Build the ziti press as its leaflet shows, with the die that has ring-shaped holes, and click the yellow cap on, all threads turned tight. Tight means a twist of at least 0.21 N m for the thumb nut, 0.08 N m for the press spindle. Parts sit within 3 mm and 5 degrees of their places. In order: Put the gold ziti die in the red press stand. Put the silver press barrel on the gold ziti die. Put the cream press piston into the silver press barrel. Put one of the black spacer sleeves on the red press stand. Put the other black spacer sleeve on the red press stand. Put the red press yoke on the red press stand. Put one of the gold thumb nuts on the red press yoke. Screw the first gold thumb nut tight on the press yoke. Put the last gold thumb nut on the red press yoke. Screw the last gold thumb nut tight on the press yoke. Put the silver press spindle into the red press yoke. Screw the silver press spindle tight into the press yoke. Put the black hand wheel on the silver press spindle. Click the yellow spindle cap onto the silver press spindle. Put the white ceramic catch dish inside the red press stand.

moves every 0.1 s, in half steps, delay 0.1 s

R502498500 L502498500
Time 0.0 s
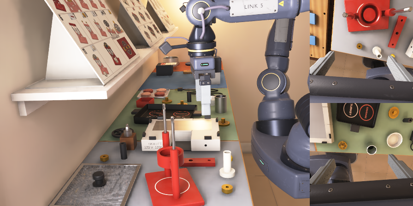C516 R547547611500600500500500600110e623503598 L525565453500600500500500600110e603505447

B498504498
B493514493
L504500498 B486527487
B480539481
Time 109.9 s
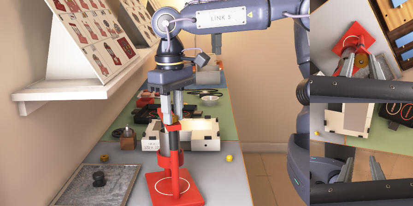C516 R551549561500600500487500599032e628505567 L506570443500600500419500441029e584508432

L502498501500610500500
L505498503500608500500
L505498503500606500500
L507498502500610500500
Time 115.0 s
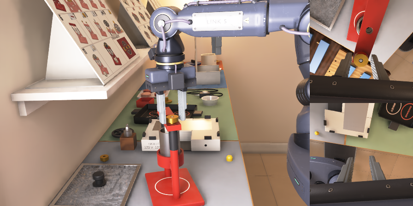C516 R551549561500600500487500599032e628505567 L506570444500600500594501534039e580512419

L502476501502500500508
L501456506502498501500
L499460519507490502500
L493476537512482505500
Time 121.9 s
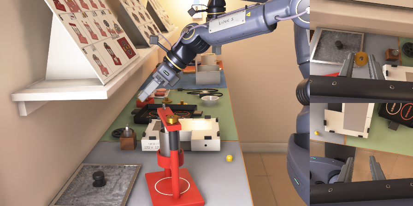C516 R551549561500600500487500599032e628505567 L488564489429570505507499600029e592504439

L558472418500470498500
L550484426500470498500
L533502451500480500500
L517518475498490500500
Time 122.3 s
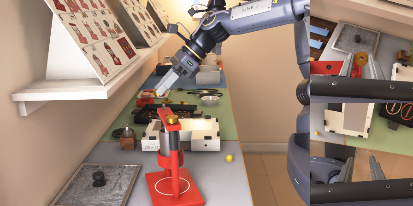C516 R551549561500600500487500599032e628505567 L499559474430571491487499599029e601502432

L507516488
hold
hold
hold
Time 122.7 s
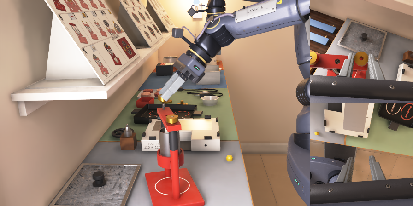C516 R551549561500600500487500599032e628505567 L500562472430571489484500599029e601502432

L502500500
L502504500
L502506500
L502508500
L502508500
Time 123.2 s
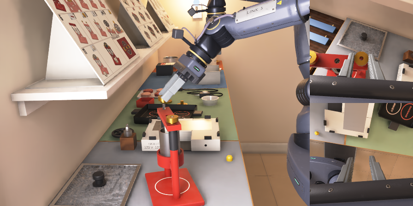C516 R551549561500600500487500599032e628505567 L500563472430571489484500599029e601502432

L500508500
L500508500
L502510500
L502508500
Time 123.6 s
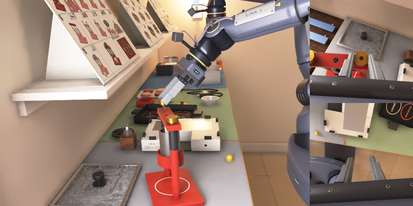C516 R551549561500600500487500599032e628505567 L500566472430571489484500599029e601502433

L502508500
L502508500
hold
hold
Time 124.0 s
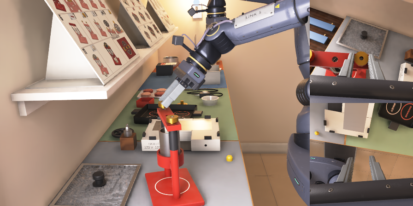C516 R551549561500600500487500599032e628505567 L500567472430571489484500599029e600502433

L502502500500500500510
L502502500500500500508
hold
hold
L501498498502500500500
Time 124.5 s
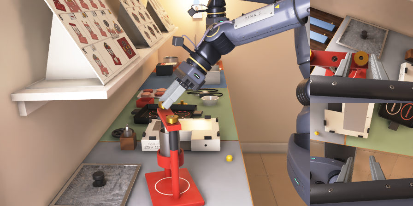C516 R551549561500600500487500599032e628505567 L500568472430571489484500599037e600502433

L502498500502500493500
L502498500502500485500
L501502498504500474500
L503502495506500468500
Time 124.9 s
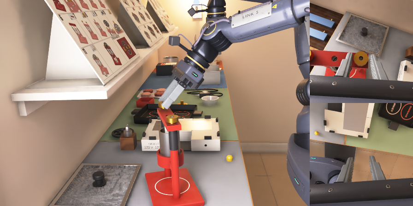C516 R551549561500600500487500599032e628505567 L500568472438578490484500599037e598503433

L503502497506500466500
L504502499506500466500
L504502499505500464500
L504502499506500466500
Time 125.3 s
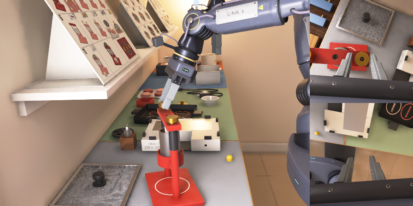C516 R551549561500600500487500599032e628505567 L500569472460592494484500599037e590505435

L504502499506500466500
L506500500506500466500
L506500499505500464500
L504502499506500468500
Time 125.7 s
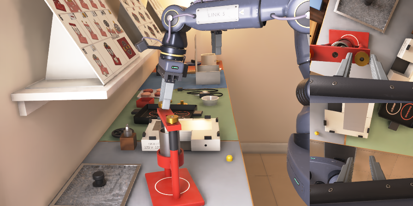C516 R551549561500600500487500599032e628505567 L501569472485599498484500599037e580510439

L502502500506500474500
L504500499504500483500
L504500499501500489500
hold
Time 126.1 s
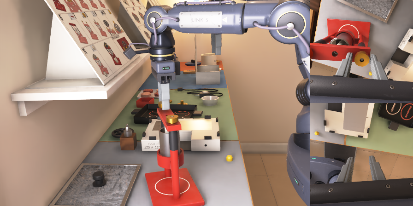C516 R551549561500600500487500599032e628505567 L501569472500600501484499599037e574514441

hold
hold
L501498498500500500488
hold
hold
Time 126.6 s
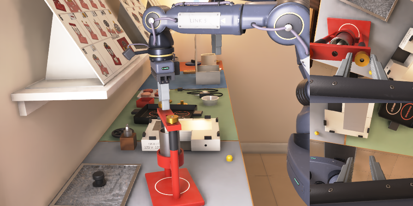C516 R551549561500600500487500599032e628505567 L501569472500600501484499599029e573514441

hold
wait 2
L501498498498522500500
L501498498498560500500
L501498498500590502500
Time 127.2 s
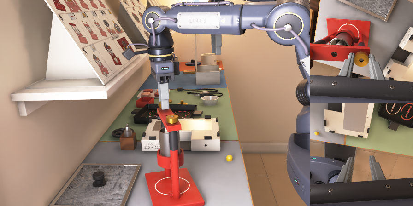C516 R551549561500600500487500599032e628505567 L501569472500600500496500600029e573515441

L501498498500600502500
L501498498500602500500
L503498497500600500500
L504498499500600500500
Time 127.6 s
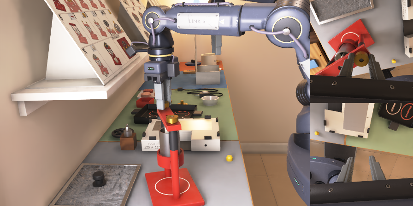C516 R551549561500600500487500599032e628505567 L501569472500600500564500577029e572515437

L504498499500600500500
L504498499500600500500
L504498499500602500500
L504498499500602500500
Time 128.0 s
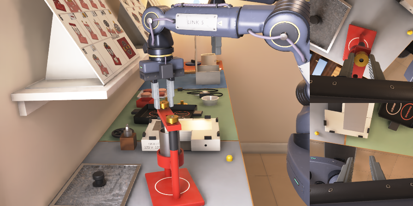C516 R551549561500600500487500599032e628505567 L501569472500600500599500515029e570517435

L504498499500602500500
L504498499500602500500
L506498499500602500500
L506498499500602500500
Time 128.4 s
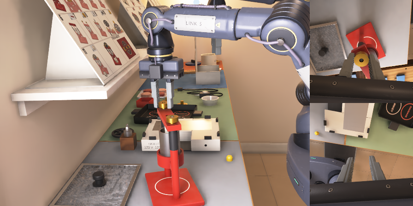C516 R551549561500600500487500599032e628505567 L501569472500600500583500444029e568518432

L506498499500602500500
L506498499500578500500
L506498499500540500500
hold
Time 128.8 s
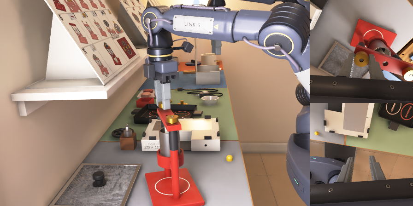C516 R551549561500600500487500599032e628505567 L500570472500600500535500406029e567519430

hold
L504498499500500500500
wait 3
L502498500500500500500
hold
hold
